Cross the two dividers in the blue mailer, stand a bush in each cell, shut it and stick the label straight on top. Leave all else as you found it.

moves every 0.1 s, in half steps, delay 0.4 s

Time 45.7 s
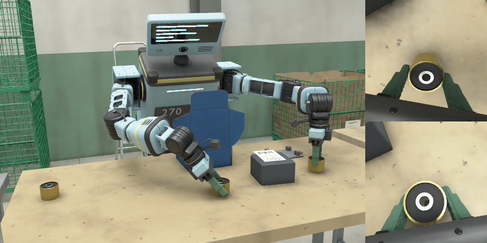C514 R531621517564577497495500400057e437579570 L620614558500600500547500588058e618564635

R431504514 L437486583e535502556
R455510509 L433486584e530500552
R477518507 L433490584e524500545
R490520503500500500519 L435488584e521498544
R498512501 L434486582e517496539
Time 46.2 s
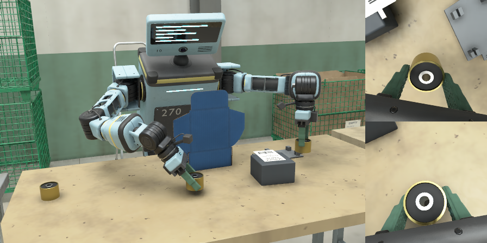C514 R509620521564576497495500400057e413579573 L607602574501600499547500588058e626560647

L435488584e513500532
L434488582e509494524
R498498501500500500504 L434488582
R498476501 L436486579
R496452499501500502504 L440488574
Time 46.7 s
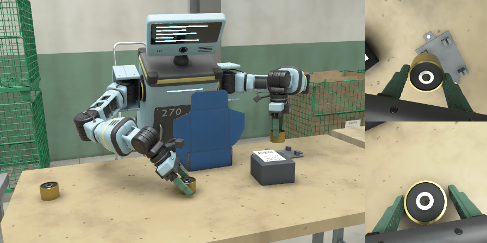C514 R506624522564576497496500400076e411581574 L589599596501600499547500588058e632560658

R494434500497494505500 L453492560
R492430502496484507500 L468494541
R495452504493476512500 L485496519
R499482504490472517500
R501496502489470520500
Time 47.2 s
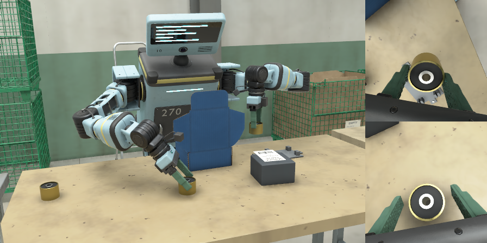C514 R505614522563578498497499400084e410577573 L573597616501600499547500588058e633558661

R501496502489468520500
R499492502491468519500 L498498501
R499494502490470517500
R498494501489470518500
R498494501489468520500
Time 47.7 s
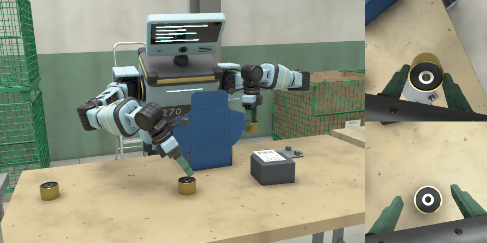C514 R504608523550587505525492403084e417570570 L571596619501600500547500588058e633558661

R498494501489468520500
R500494500489470520500
R498494501489470518500
R498494499490468517500
R498494499491468519500
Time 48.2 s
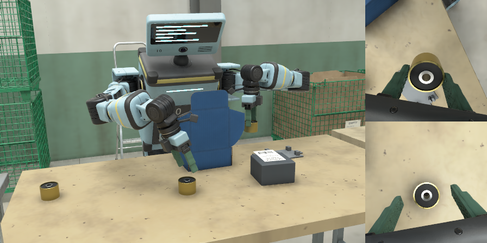C514 R504606523531595509554490416084e427564568 L571596619501600500547500588058e633558661

R499492498489470520500
R498492499489470518500
R498492499490472517500
R498494499494478514500
R500496500495484510500
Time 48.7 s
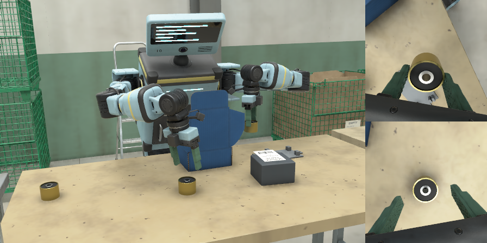C514 R503604522512599505578494437084e436559568 L571596619501600500547500588058e633558661

R500498500
hold
hold
R498518499500500500497 L515498500501500502500
R497538497500498500493 L529498498
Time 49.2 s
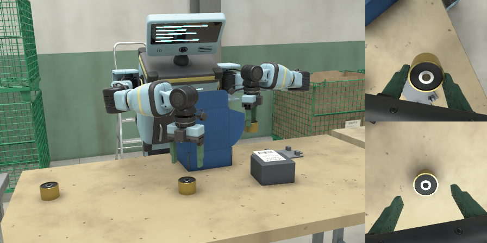C514 R503603522500600500588500453084e440556568 L571596619501600500547500588058e633558661

R497552497 L531498499
R497556497498500501497 L525498499500498500500
R496550499 L513498500
R498536501 L504498501
R500522500
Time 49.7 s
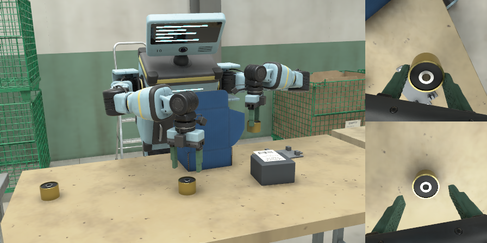C514 R503610522500600500589500454077e440560568 L576596619500600500547500588058e634559666

R500512500
hold
hold
R500500500500500500460
R500500500500500500460
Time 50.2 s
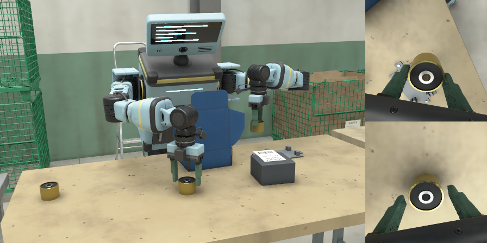C514 R502619521500600499588500453074e439564568 L578596619500600500547500588058e635559667

R500500500500500500464
hold
hold
hold
R500496500
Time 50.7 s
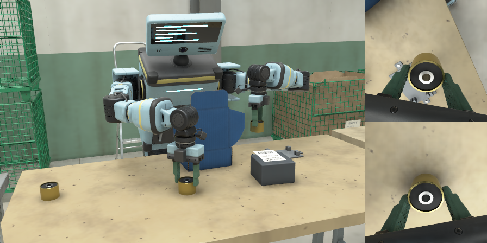C514 R502619521500600499588500453057e439564568 L578596619500600500547500588058e635559667

R500476500
R499448502
R491426513
R481418528
R463430550502500499500e432464503
R446450572
R439460582
R440464586
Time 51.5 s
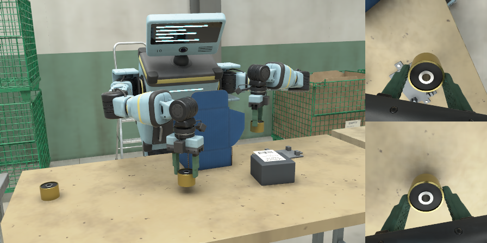C514 R501607523500600499588500453057e435558568 L578596618500600500547500588058e635559667

R443468590
R446476593
R456482598502500499500
R469486603e449492519
R502490601e487486506 Le500496500
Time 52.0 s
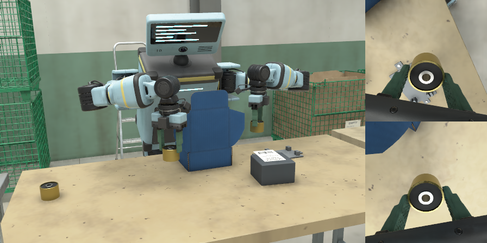C514 R486595543500600499588499453057e411553571 L578596619500600500547500588058e635559667

R538492595e526488490 L500496500
R568492584e565484479
R582498574e584486475
R590498566e598488478
R593502561502500499500e606488484
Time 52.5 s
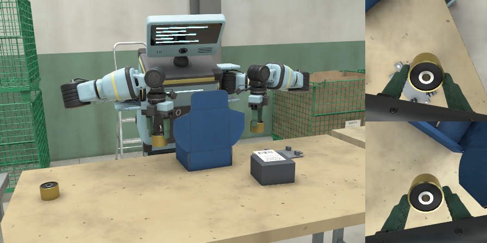C514 R479591570500600499588499453057e404551574 L577596619500600500547500588058e635558667

R593506556e608490492
R593512554e606492498
R590518553
R585522548
R567518537
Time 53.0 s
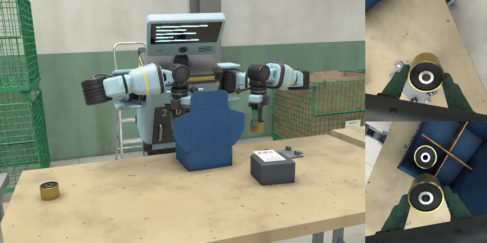C514 R502591589500600500588500453057e430547569 L577596618500600500547500588058e635558667

R545512525
R520506511
R505500503500500500500
hold
hold
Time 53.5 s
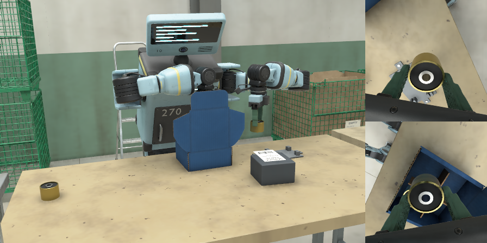C514 R524597602500600500588500453057e453548571 L578596618500600500547500588058e635558667

R493516498500498500500
R488536495500496500500
R491550496
R496552499
R498546499
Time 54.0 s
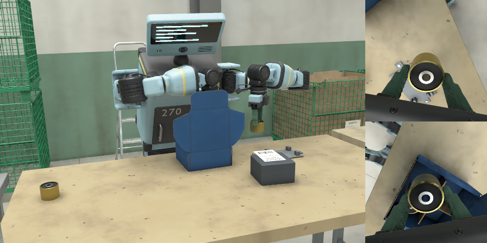C514 R525597603500600500589500454057e453549571 L578596618500600500547500588058e635558667

R499538498
R498532499
R498528499
R500526500
R500526500500500500510
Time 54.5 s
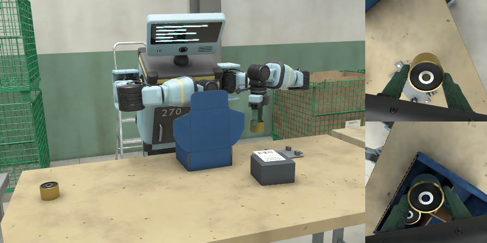C514 R524611602500600500589500455057e452557570 L578596618500600500547500588058e635558667

R500514500500500500504
hold
R498500501
hold
hold
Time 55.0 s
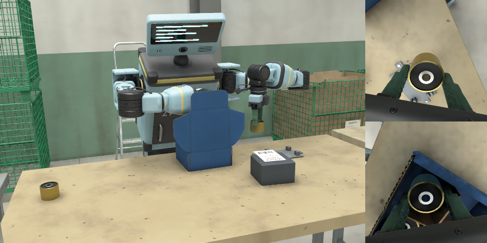C514 R523619602500600500589500455064e452561570 L577596618500600500547500588058e635558667

R500496500
R500476500
R500450500 L498498499
R500426500 L487500485
R495416497500500500503e494446502 L474500468
R465432481 L463502452502498499500
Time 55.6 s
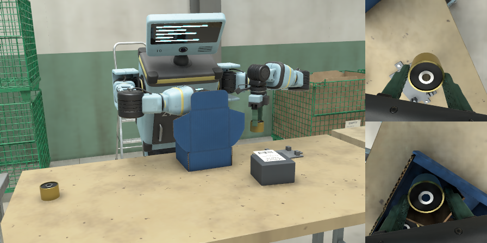C514 R523617602500600500589500455061e452560570 L577596618500600500547500588058e635558667

R433456463 L457502444
R413476452 L459502453
R408486448500500500504 L472500469498500499500
R408490448 L487498485
R408490448501500502503
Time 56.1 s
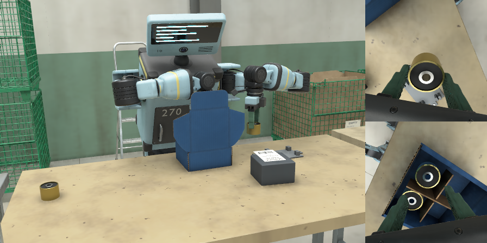C514 R516599597500600500589500455064e443550569 L570597609500600501546499589058e630559654

R407490446e397504518
R409492443500500500500e399502525
R411494438e406504529 Le501492502
R415498435500500500505e418508532 L500498500
R416500433e427508534
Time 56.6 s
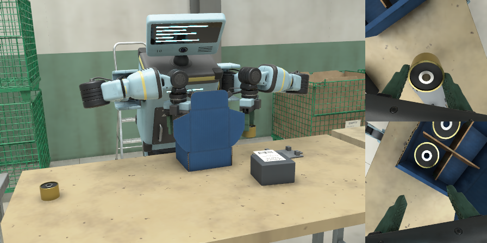C514 R490595582500600500589500455071e414551570 L566597605500600500546500589058e627559648

R417504430
R420506425
R422506425499500502504
R422506425
R422508425498500501503
